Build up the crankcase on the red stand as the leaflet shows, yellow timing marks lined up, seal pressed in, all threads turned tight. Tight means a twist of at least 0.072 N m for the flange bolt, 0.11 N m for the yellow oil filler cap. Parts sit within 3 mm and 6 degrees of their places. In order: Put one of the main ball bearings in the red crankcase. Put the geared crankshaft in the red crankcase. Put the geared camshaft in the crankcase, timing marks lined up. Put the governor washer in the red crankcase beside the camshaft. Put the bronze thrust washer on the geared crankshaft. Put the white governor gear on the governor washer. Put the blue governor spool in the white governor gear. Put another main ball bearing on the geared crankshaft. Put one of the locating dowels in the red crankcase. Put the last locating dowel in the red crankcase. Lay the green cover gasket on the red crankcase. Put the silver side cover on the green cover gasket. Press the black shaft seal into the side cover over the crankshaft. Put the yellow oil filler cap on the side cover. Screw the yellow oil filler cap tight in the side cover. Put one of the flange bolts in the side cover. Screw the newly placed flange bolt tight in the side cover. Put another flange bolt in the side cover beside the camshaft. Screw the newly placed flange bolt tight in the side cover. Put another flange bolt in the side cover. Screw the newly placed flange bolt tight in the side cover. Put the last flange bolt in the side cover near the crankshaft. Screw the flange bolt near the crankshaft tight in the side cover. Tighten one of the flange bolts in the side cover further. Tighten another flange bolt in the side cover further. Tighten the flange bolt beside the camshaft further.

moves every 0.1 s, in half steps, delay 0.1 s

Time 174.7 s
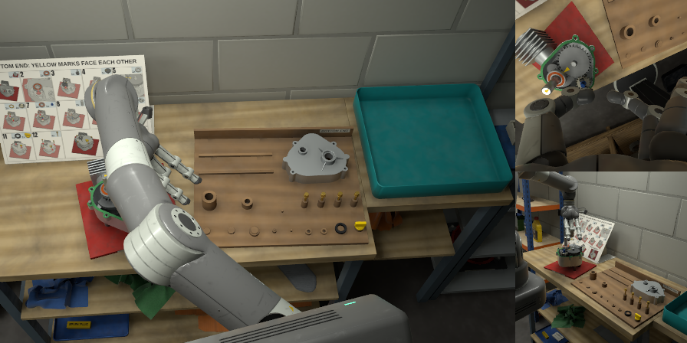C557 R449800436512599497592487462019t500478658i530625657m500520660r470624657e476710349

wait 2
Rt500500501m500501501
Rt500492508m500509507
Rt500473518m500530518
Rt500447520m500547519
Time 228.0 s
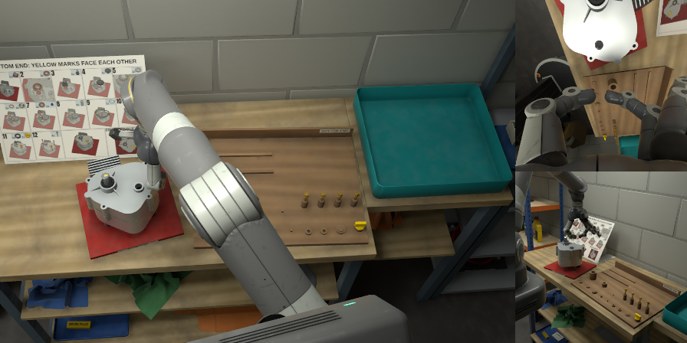C557 R465801441504600498529500596015t500479657i530621661m500517659r470625657e498693358

R609500496499576496500i500503497
R609500494497576495500i500503497e515484490
R609500494497576497500i500503497e514488494
R609500494497576497500i500503497e517490498
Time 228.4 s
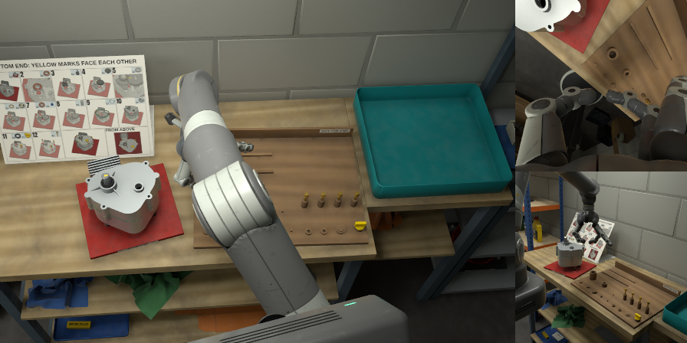C557 R490801440504600494578500563016t500479658i530619662m500518660r470625657e503689356

R611498495497576497500i500503497e517492505
R611500495497574497500i500503497e516494509
R611500495496574499500i500503497e517496513
R611500495496576499500
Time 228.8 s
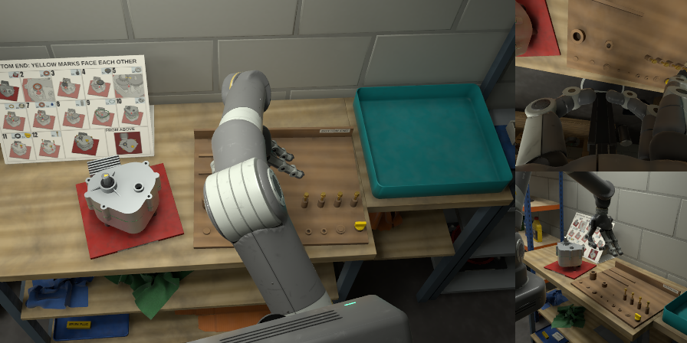C557 R514801439500600490600501509016t500479658i530617664m500518660r470625657e507687358

R612500493496576499500
R610500493496576501500
R610500493496576501500i500506495
R611500495496576499500
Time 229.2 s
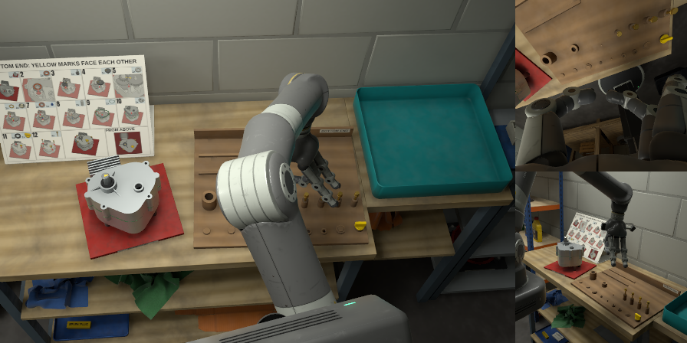C557 R539801437493599489587501451016t500479658i530616664m500518660r470625657e511688363

R611500495498574501500
R612500493498574501500i500505496
R612500491498576501500i500505496
R610504493499576502500i500505496
